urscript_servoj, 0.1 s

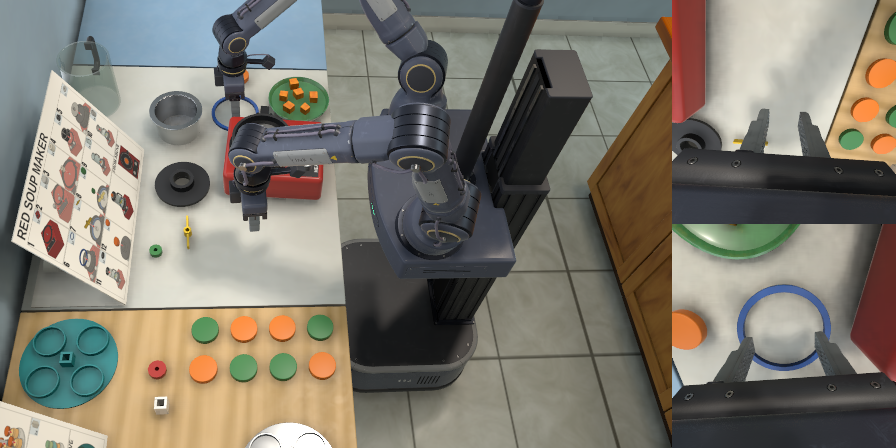R joints 17 40 20 92 -40 57 19, 511 -242 900, 0 0 -100, -8 100 0, 70. L joints -17 24 -8 97 -19 64 23, 461 180 1013, 0 0 -100, -8 100 0, 34. Torso joints 520. Base. Camera 442 945 2168, -11 -54 -83, -99 6 9
servoj([0.2901, 0.6989, 0.3567, 1.5992, -0.7026, 0.9972, 0.3325]) # right
rq_move(93) # right
servoj([-0.2912, 0.4231, -0.1325, 1.6885, -0.3259, 1.1163, 0.4088]) # left
rq_move(177) # left
set_torso([0.520])
set_base([0.000, 0.000, 0.0000])

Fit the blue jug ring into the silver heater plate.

servoj([0.2915, 0.7290, 0.3387, 1.6097, -0.7227, 0.9553, 0.3466]) # right
set_base([0.000, 0.000, -0.0002])
